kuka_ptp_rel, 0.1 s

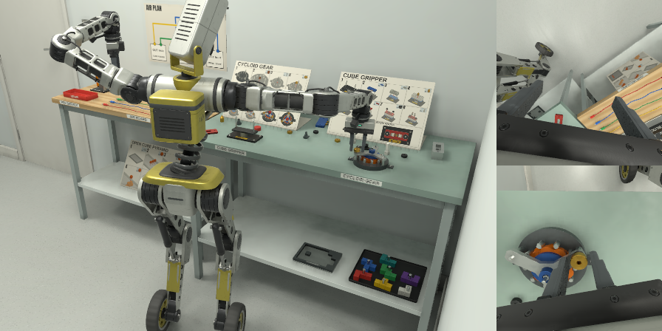R joints 76 110 -87 89 -85 80 160, 229 -631 67, 0 0 -100, 3 100 0, 34. L joints 22 121 -1 107 -55 102 -52, 285 425 317, 0 0 -100, 91 41 0, 110. Torso joints 400. Base. Camera -1472 -601 778, 88 22 -43, 24 -97 0

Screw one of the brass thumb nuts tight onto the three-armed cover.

R: PTP_REL {A1 -0.52, A2 0.01, A3 0.32, A4 0.02, A5 0.18, A6 -0.14, A7 -10.82}
